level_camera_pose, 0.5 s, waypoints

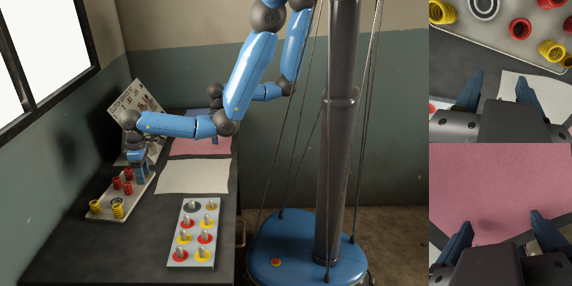R -42 715 1380, 0 100 0, 45 0 90, 94. L -320 655 1005, 0 100 -1, 4 1 100, 54. Base. Camera 1545, -5 48 88, 100 9 0
R490679595500600500545500590094 L420664501500600499504501600054 B500500500

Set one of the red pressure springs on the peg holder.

L419663503500600500499500600054
